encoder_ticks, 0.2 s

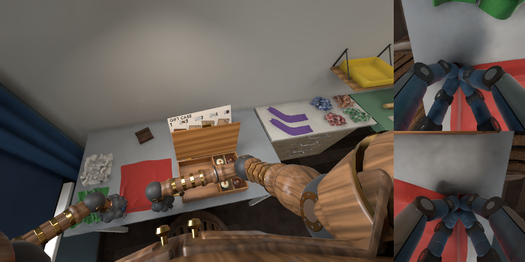R joints 19 31 -111 98 29 -87 -41, 295 136 20, 0 0 -100, -70 71 0, 7, tips 0 -13 181, 13 -1 181, 0 13 180, -14 0 181. L joints 97 65 -147 117 34 -61 -87, 301 386 20, 0 0 -100, 71 70 0, 3, tips 0 11 180, 16 1 180, 1 -12 180, -13 1 180. Torso joints 577. Base. Camera 102 -12 1010, 55 -11 -83, -19 -98 0
2261,2405,784,3167,2381,1064,1585,7,0,-13,181,13,-1,181,0,13,180,-14,0,181,3151,2784,379,3376,2440,1353,1063,3,0,11,180,16,1,180,1,-12,180,-13,1,180,577,0,0,2048

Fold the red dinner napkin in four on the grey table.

2260,2404,783,3160,2379,1071,1583,0,0,-3,175,-2,1,173,0,0,172,0,0,173,3149,2781,378,3371,2440,1354,1063,0,0,4,179,15,0,179,0,-10,179,-11,0,179,576,0,0,2048
